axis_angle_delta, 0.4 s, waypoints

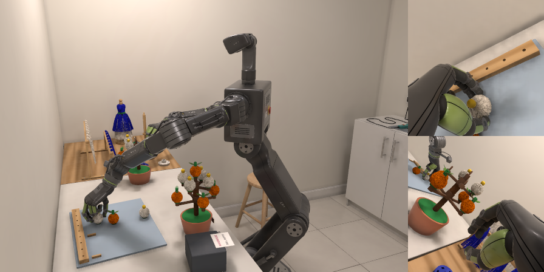R 554 -57 142, 27 56 -78, 18 77 61, 20, tips 15 29 124, 24 64 126, 7 65 125, -10 40 66, -22 39 60. L 497 545 37, 1 -1 -100, -61 -79 0, 35, tips 15 -19 125, 23 -69 126, 6 -70 126, -10 -40 66, -21 -39 59. Base. Camera -263 1544 721, 29 -91 -29, -95 -30 -1

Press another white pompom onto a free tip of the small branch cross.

right position: 0.0 0.0 0.0; rotation: 0.99 0.03 0.14 0.1; gripper: 2.0; index: 0.0 -0.1 0.0; middle: 0.0 0.0 0.0; ring: 0.0 0.0 0.0; little: 0.0 0.0 0.0
left position: 0.0 0.1 0.4; gripper: 1.7; thumb: 0.2 -2.2 -0.5; index: -0.1 0.9 -0.3; middle: 0.0 1.0 -0.4; ring: 0.0 0.0 -0.3; little: 0.1 0.0 -0.3
